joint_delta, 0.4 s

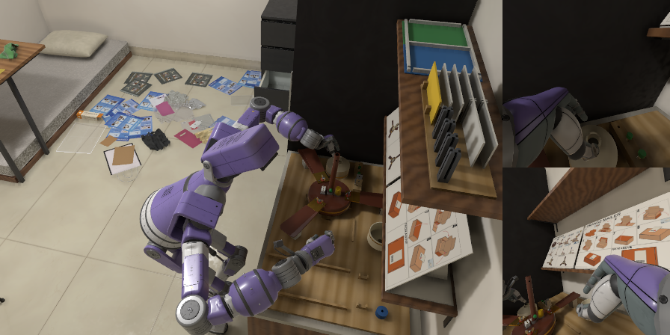R joints 102 78 -57 118 130 -30 8, 494 -145 1088, 3 82 -57, 85 28 44, 11, tips 15 28 124, 15 65 125, 7 44 74, -10 40 66. L joints 102 84 -73 118 37 -85 138, 522 468 910, 57 0 -82, -1 -100 0, 30, tips 15 -16 124, 15 -78 125, 6 -44 75, -10 -40 66. Torso joints 327. Base. Camera 454 -946 2181, -17 69 -71, 97 23 -1

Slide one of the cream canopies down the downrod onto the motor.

R500500500501500500501501t500500500i500500500m500500500r500500499 L468479485474469530530501t500500500i500500500m500500500r500500500 B500500500
